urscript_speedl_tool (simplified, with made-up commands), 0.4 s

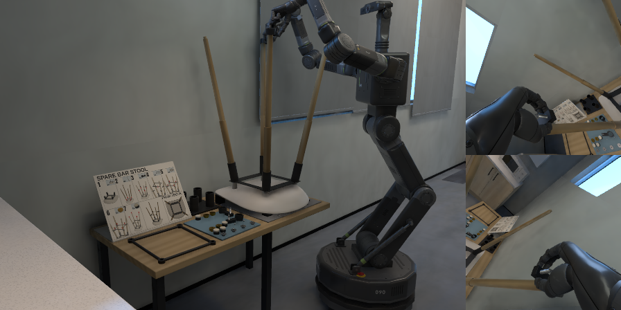R 210 -162 2382, -30 94 15, -82 -18 -54, 16, tips 15 30 125, 25 61 125, 7 62 125, -10 43 56, -22 42 51. L 193 -162 1844, -29 95 -13, 79 16 -59, 16, tips 15 -31 124, 23 -62 125, 7 -62 125, -10 -43 56, -22 -42 51. Base. Camera 1266, 0 21 98, 100 0 0

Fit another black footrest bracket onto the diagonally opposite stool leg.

right: speedl(in_tool([0.026, -0.002, 0.049, 0.02, 0.00, 0.04]), a=5)
right: rq_move(250)
right: set_thumb([0.000, 0.000, 0.000])
right: set_index([0.000, 0.000, 0.000])
right: set_middle([0.000, 0.000, 0.000])
right: set_ring([0.000, 0.000, 0.000])
right: set_little([0.000, 0.000, 0.000])
left: speedl(in_tool([0.023, 0.002, 0.051, -0.04, 0.00, -0.06]), a=5)
left: rq_move(251)
left: set_thumb([0.000, 0.000, 0.000])
left: set_index([0.000, 0.000, 0.000])
left: set_middle([0.000, 0.000, 0.000])
left: set_ring([0.000, 0.000, 0.000])
left: set_little([0.000, 0.000, 0.000])
set_base([0.000, 0.000, 0.000])
